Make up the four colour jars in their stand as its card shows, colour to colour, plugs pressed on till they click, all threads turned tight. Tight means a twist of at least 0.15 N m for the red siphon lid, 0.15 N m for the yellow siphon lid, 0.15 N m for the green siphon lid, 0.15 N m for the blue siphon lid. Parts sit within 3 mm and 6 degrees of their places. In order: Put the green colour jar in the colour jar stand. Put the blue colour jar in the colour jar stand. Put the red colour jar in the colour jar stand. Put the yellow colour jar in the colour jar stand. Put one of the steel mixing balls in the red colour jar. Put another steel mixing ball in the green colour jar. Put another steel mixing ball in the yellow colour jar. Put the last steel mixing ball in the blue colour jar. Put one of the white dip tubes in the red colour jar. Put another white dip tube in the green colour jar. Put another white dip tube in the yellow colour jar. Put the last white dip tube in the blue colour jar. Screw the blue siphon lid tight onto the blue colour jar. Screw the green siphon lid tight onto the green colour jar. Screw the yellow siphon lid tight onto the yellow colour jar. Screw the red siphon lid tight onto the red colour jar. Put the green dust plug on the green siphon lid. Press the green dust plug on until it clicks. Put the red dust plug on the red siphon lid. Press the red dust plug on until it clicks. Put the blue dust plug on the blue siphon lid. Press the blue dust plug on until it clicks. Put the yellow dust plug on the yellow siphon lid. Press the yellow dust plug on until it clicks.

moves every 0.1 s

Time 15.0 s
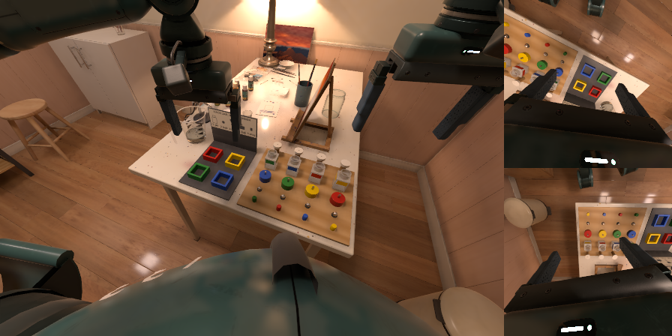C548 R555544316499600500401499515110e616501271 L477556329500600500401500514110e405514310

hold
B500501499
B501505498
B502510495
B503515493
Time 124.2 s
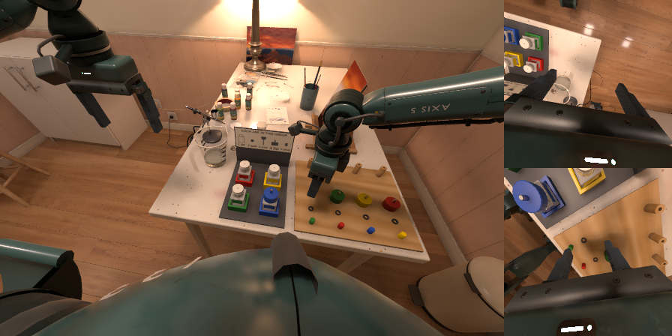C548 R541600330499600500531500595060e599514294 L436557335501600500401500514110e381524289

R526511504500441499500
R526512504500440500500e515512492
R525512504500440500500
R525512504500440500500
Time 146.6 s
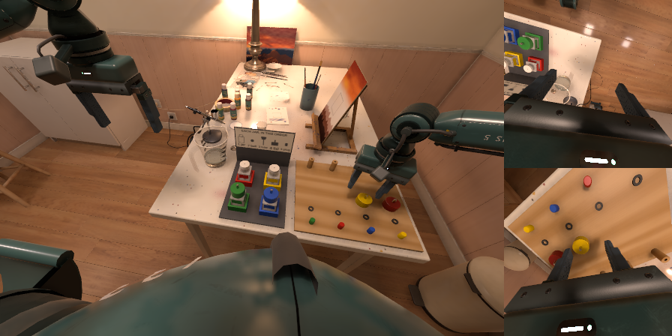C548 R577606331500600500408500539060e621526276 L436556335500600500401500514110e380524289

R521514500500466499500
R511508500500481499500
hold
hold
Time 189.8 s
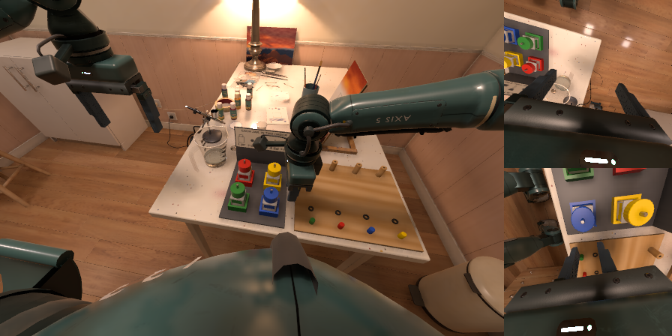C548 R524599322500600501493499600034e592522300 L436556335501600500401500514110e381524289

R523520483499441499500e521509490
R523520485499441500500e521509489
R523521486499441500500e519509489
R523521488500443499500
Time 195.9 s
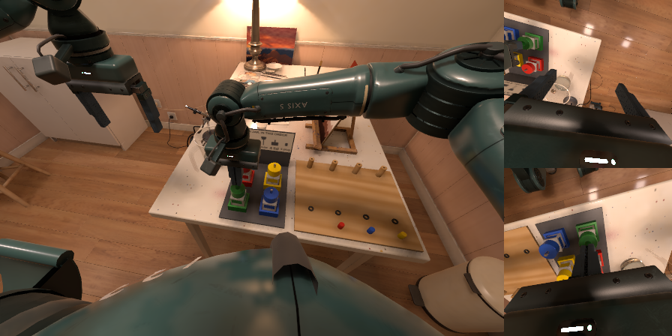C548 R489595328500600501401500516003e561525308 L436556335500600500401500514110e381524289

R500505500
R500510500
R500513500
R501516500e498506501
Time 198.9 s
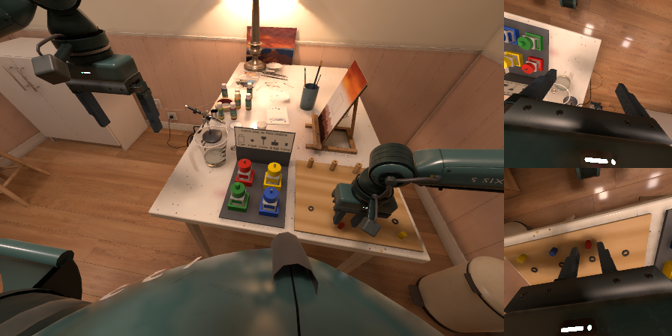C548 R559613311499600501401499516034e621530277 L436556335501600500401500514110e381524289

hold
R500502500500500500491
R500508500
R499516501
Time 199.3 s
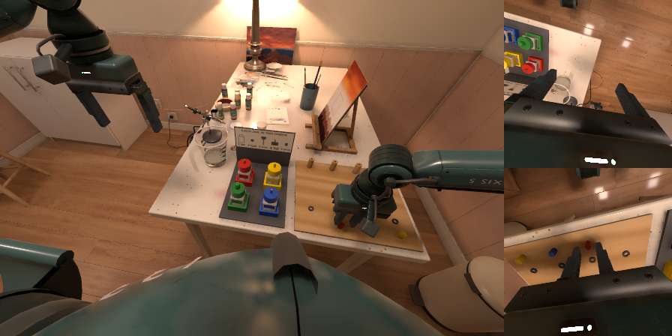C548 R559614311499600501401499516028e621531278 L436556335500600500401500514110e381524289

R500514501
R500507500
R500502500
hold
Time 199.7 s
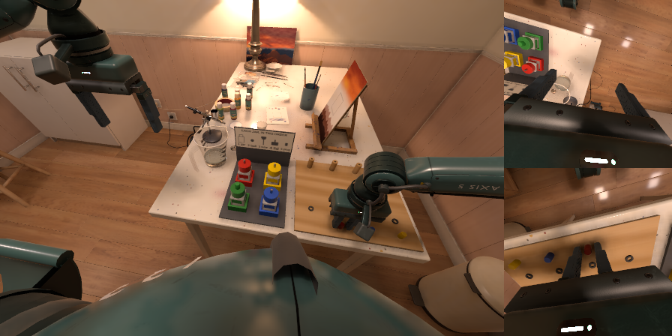C548 R559619311500600501401499516025e620533279 L436556335500600500401500514110e381524289

hold
R500500500500500500485
hold
hold
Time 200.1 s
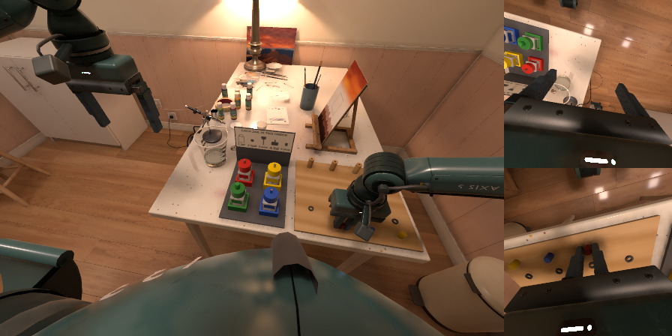C548 R558619311500600501401499516014e620533279 L436556335500600500401500514110e381524289

hold
R500499500
R500495500
R499489501
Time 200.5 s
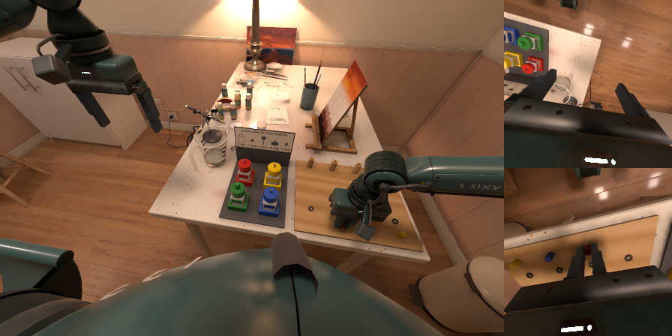C548 R558618311500600501401499516013e620532279 L436556335500600500401500514110e381524289

R489482507
R478478514
R467476521
R460476525e468487532
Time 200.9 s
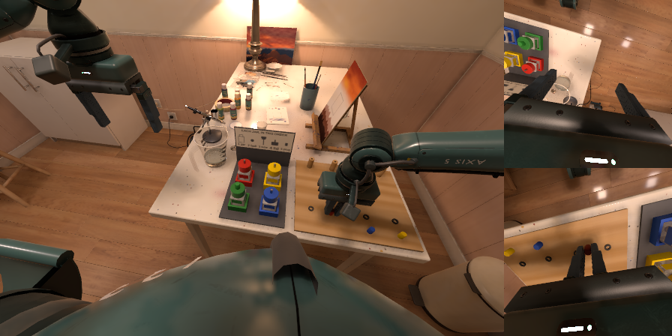C548 R550610316500600501401500516013e615529285 L436556335500600500401500514110e381524289

R457478527e462486533
R456479527e461490530
R456481527e460493527
R455483527
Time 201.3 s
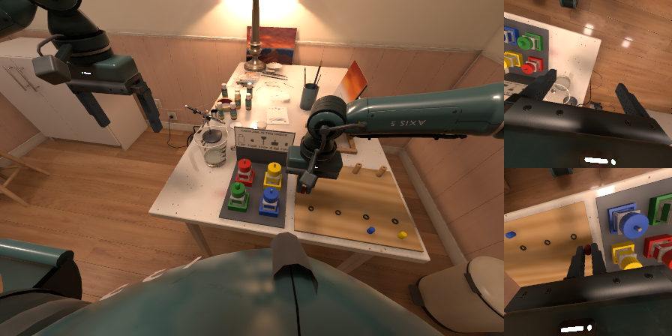C548 R532601327500600500401500516013e598524297 L436556335500600500401500514110e381524289

R455484528
R454485529
R455487529500500501500
R455489528
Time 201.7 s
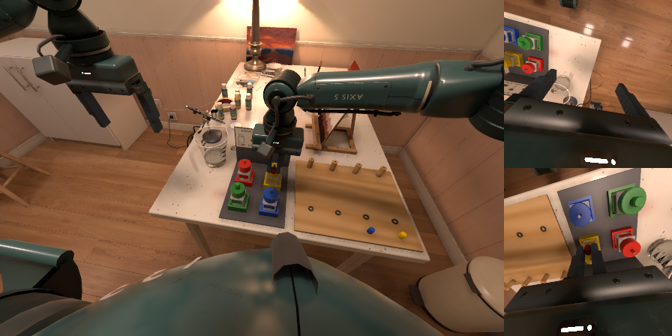C548 R511594340500600500401500516013e579524305 L436556335500600500401500514110e381524289

R455493528
R457496527
R466501522500500500500
R477504515
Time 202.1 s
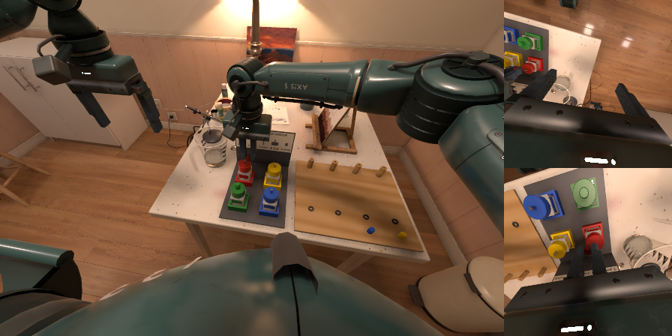C548 R494593349500600500401500516013e559527309 L436556335500600500401500514110e381524289

R489504508
hold
hold
R500500500
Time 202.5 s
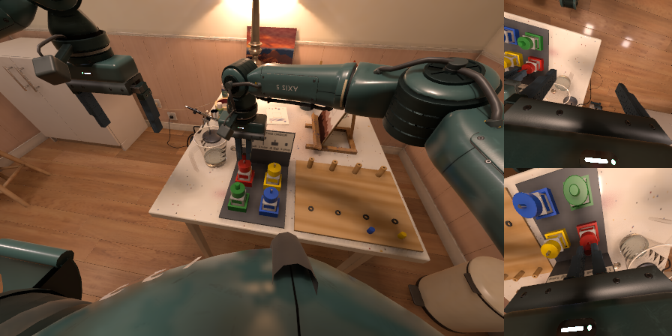C548 R492594350499600500401499516013e555528309 L436556335500600500401500514110e381524289

hold
R500504501
R500509501
R500511501
R499510501
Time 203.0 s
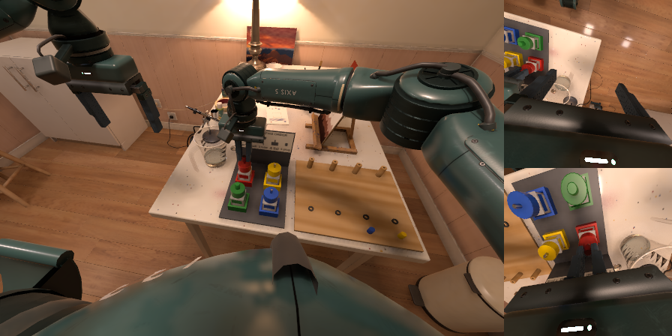C548 R492597351499600500401499516013e555530309 L436556335500600500401500514110e381524289

R500508500
R500505500500500500510
R500502500500500500507
R500500500
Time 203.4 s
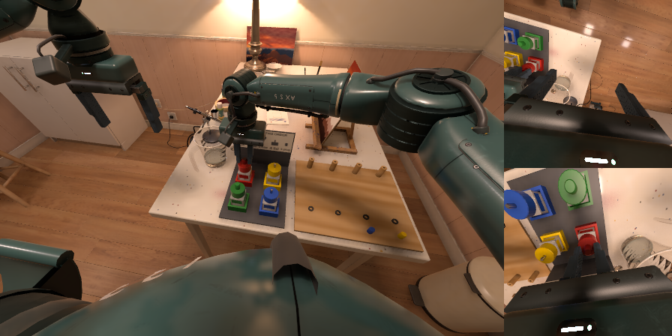C548 R492599351499600500401499516023e554531309 L436556335500600500401500514110e381524289

hold
hold
R500494500
R500489500
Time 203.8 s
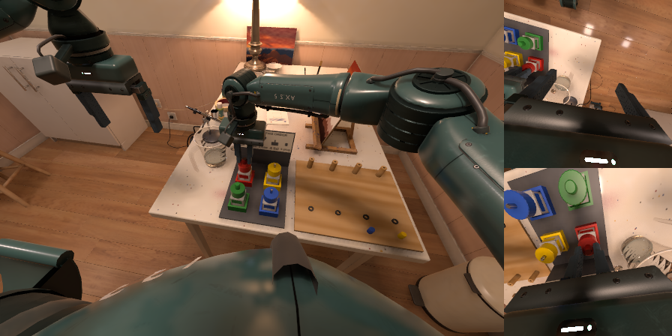C548 R492598351499600500401499516020e555531309 L436556335500600500401500514110e381524289

R500489500
R500494500
hold
hold
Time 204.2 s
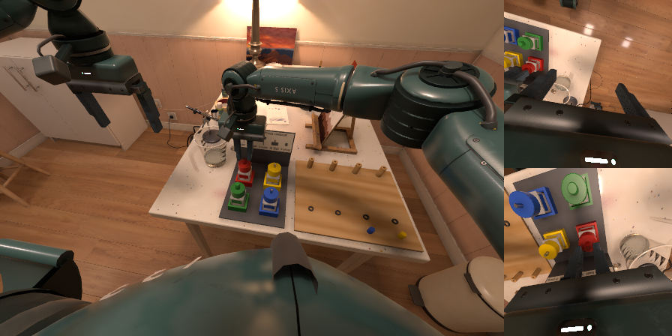C548 R492595351499600500401499516020e555529309 L436556335500600500401500514110e381524289

R500500500500500500486
hold
hold
hold
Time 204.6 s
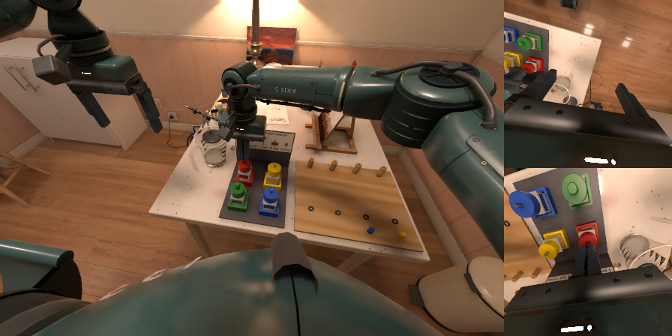C548 R492595351499600500401499516003e555529309 L436556335500600500401500514110e381524289

R500501500
R500505500
R500510500
R500513500
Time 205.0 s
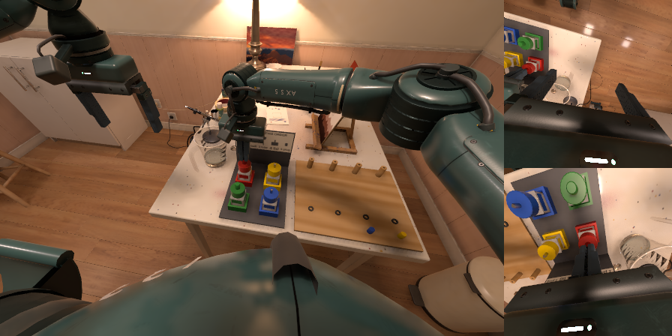C548 R492596351499600500401499516003e555530309 L436556335500600500401500514110e381524289

R500516500
R500517500
hold
R500517500
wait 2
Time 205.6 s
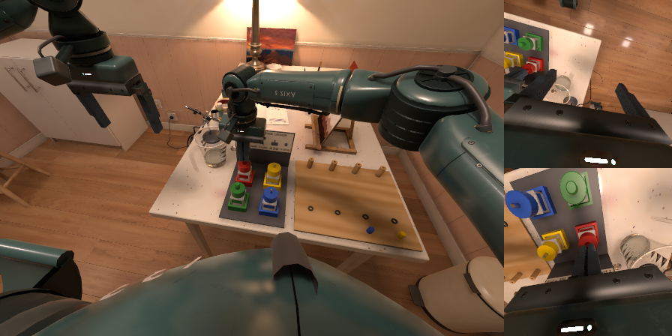C548 R492597352499600501401499516003e554530310 L436556335500600501401500514110e380524290

R500507500
R501499498500500500531
R509494489500500500500
R519493478
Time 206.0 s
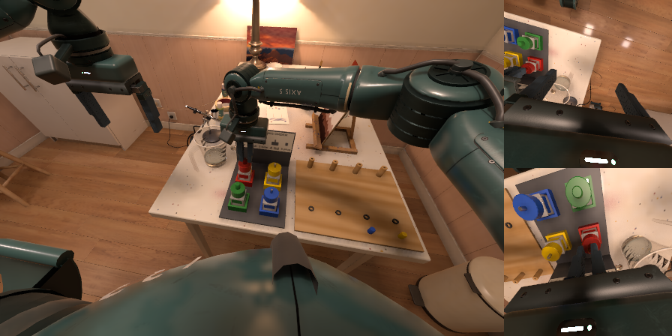C548 R495595348500600500401499516017e557529309 L436556335501600500401500514110e381524289

R532496473e543485495
R540502473
R545505474
R546507475
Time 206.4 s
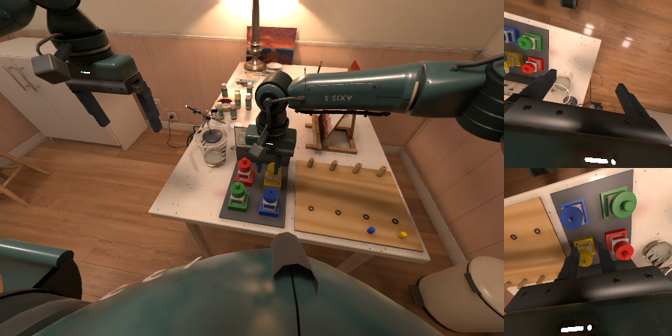C548 R509595338499600501401499516034e576524306 L436556335501600500401501514110e381524289

R547509476
R547510477500500499500
R546510477
R546510478e541500476
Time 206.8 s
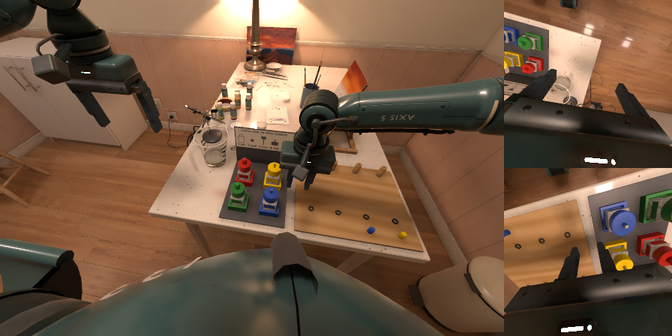C548 R528599329499600501401499516034e596524299 L436556335501600500401501514110e381524289

R547511479e540501473
R547512479e539502470
R546513478e536503468
R546513479
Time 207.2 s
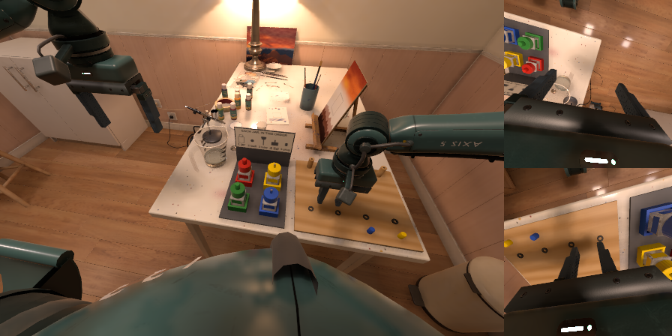C548 R550605319499600501401499516034e612525287 L436557335501600500401500514110e381524289

R546513479
R546514479
R544515480
R540514482
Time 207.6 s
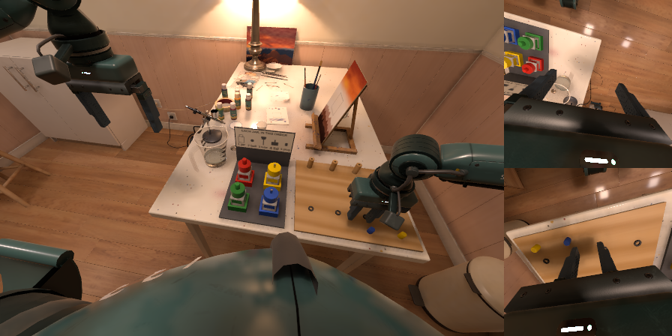C548 R569611311499600501401499516034e625529271 L436556335501600500401501514110e381524289

R532512485
R522510489
R511506495
hold
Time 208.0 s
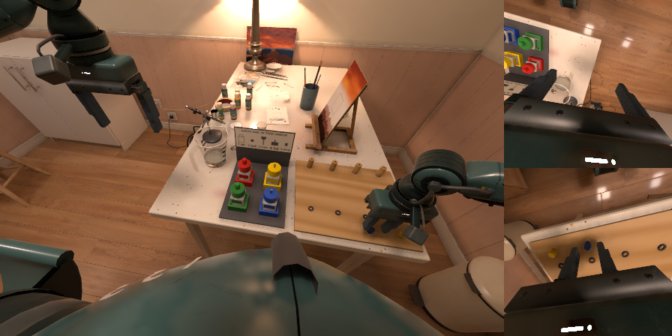C548 R577614308499600500401499516034e630532261 L436556335501600500401500514110e381524289

hold
R500500500
R500501500500500500491
R501508501
R501514501
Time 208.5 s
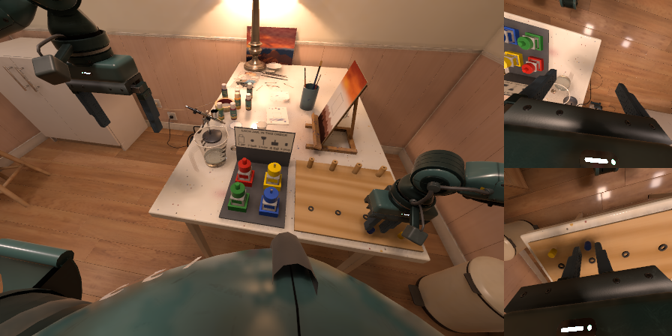C548 R577614308500600500401499516026e630532261 L436556335500600500401500514110e381524289

R501513501
R500507500
hold
hold
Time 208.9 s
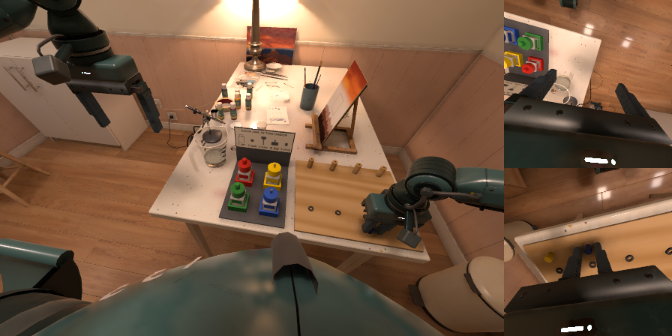C548 R577619308500600500401500516025e630534262 L436556335500600500401500514110e381524289

R500500500500500500485
hold
hold
hold
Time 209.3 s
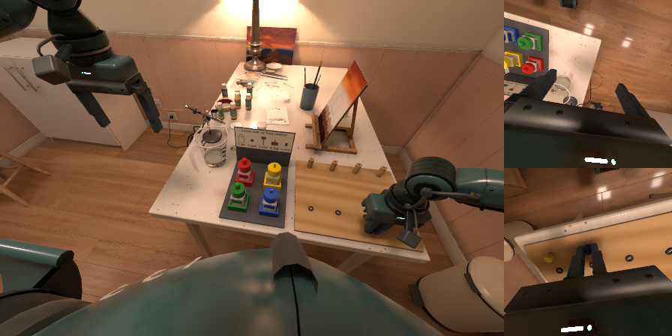C548 R577619308500600500401500516014e630534262 L436556335500600500401500514110e381524289

R500499500
R500495500e499495501
R498489501
R487482504
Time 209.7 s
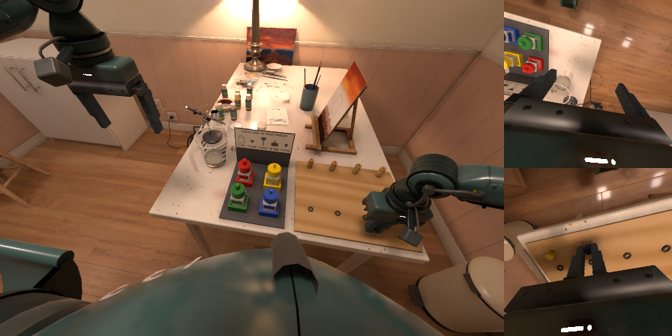C548 R577616308500600501401500516013e630533262 L436557335500600500401500514110e380524289

R474476507
R461473510
R453474513
R449476514e471484542
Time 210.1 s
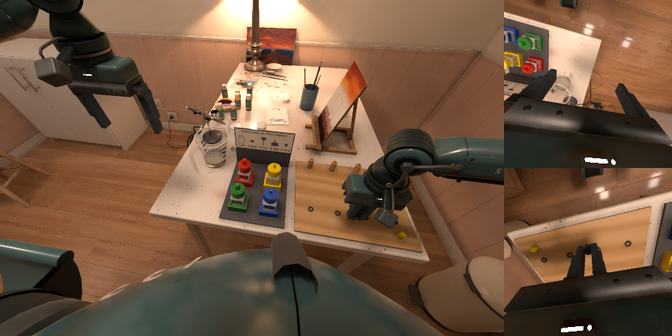C548 R560606312500600500401500516013e624528273 L436557335500600500401500514110e380524289

R448477515e467483541
R448479514e465487538
R448481515e462490536
R446484515e458490534
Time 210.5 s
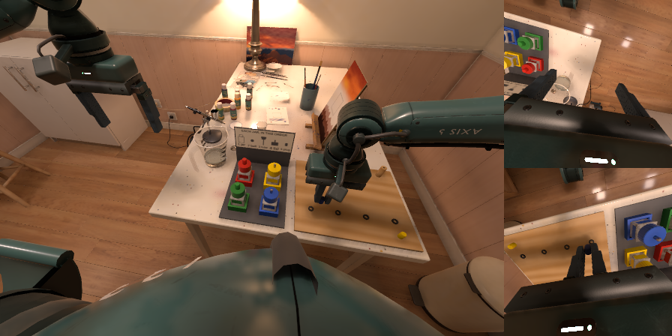C548 R538597318500600500401500516013e608522289 L436556335500600500401500514110e381524289

R445485515
R446489515
R450494514
R460500511
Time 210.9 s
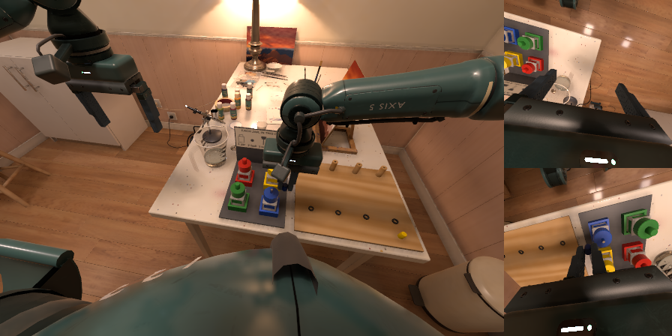C548 R516593323500600500401500516013e589520301 L436556335500600500401500514110e381524289

R471504508
R485504504
hold
hold
